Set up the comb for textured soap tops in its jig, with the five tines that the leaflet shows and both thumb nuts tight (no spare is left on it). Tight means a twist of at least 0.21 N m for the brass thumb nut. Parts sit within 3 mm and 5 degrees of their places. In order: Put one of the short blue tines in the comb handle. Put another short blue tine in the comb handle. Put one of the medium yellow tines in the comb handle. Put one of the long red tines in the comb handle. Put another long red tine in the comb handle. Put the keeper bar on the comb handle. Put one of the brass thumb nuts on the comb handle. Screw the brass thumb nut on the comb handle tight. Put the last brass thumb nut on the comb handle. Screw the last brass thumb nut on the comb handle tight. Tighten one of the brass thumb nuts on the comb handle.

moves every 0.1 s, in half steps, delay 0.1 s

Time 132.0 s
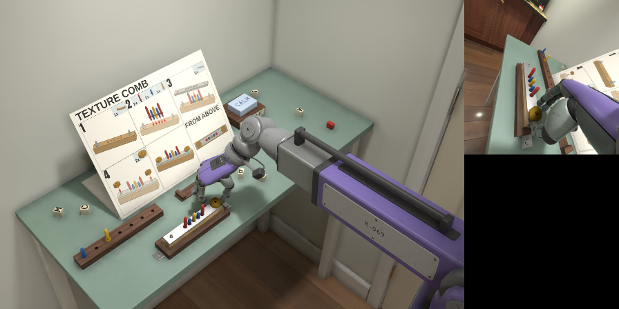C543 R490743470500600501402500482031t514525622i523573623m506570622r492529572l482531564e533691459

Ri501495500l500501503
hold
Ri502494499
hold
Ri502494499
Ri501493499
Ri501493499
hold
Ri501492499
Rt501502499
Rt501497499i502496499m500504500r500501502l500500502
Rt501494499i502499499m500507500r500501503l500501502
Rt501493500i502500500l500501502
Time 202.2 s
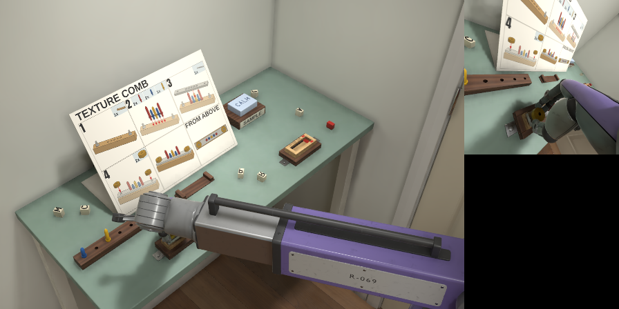C543 R465743443500600500516500599021t514529622i524565623m506566623r492529564l483531557e488690408

R503498503500492500500t500499500i500500499m501500500r500499500
R502498501500454500500i500502500m500501500
R502500501500414500500i500504500
R504498501500390500500t500500499i500502500m500501500
R504498501501382502500t500498500m500502500
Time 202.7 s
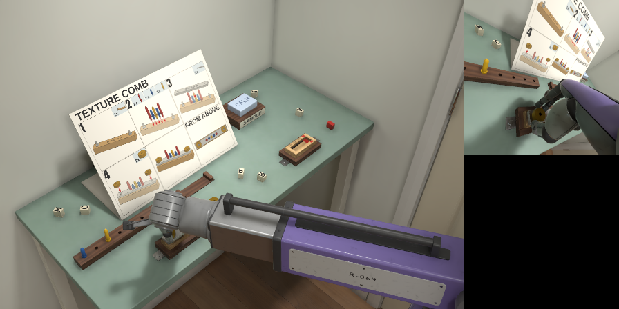C543 R465743443502600500470501595026t514527622i524568623m506567623r492528565l483531557e499690410

R504496501499380502500t500498500
R505496503499380502500
R503496503499382502500i500501500r499500503l500500502
R503496503499382504500r499502507l500500508
R501496502499380504500t501500500r499502507l500500506
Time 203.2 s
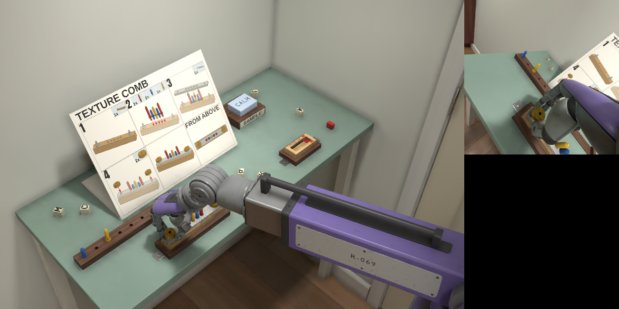C543 R465743443502600501404502526029t514525622i524569623m506569623r492528568l483531560e513690426

R501496504497388505500r500501505l500501509
R501496502497424503500r500501503
Rr500501503l500501505
R502496499498492501500r500501503
Rr500501503l500501502
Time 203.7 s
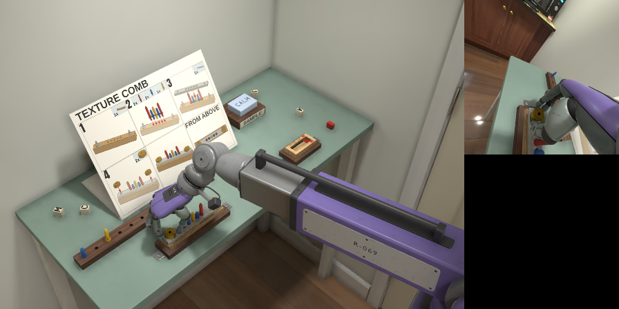C543 R465742444500600501404500473029t515525622i524569623m506569623r492531576l482531568e511690440

Rl500501502
Rt500503500i500494499m500496500l500501502
Rt500505500i500492499m500495500
Rm500495500
Rt500499500i500501500m500495500
Rt500502500i499499500m500499500
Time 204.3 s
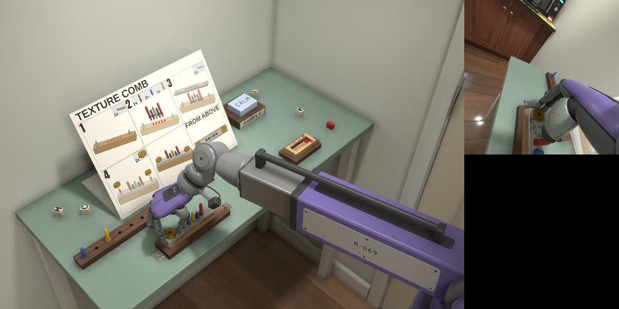C543 R465742444500600500404500473023t515527622i524566623m506564624r492531578l482532570e511690440

Rt501507498i499496499m500497498r500499498l501500499
Rt501510497i499494499m500496498r500499496l501499496
Rl502499496
R502500499500524500500r500499496l502499496
R502500499500566500500t501509498m500495499r500499496l501499496
R504500499500602500500r500499496l501499496
R504500499500618500500t502510497i499494499m499495498r500499496l501499496
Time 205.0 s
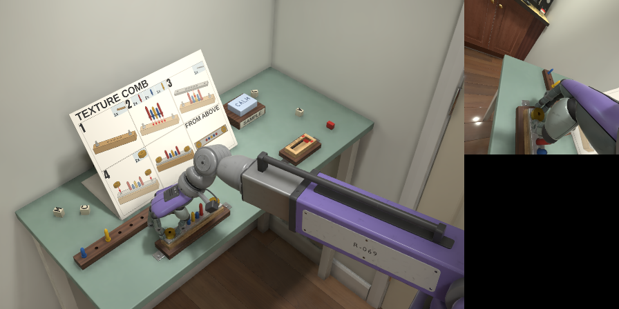C543 R465743444501600500400501510021t514529622i524565623m507565623r492530572l483531563e514690431

R502500499502620499500t502511497m499493497r500499496l501500497
R500500500502620499500t502511497i499492498r500499496l500500497
R500498500502620501500r500499496
R500498500502620499500r500499496l500500498
R500498500504620499500r500500496
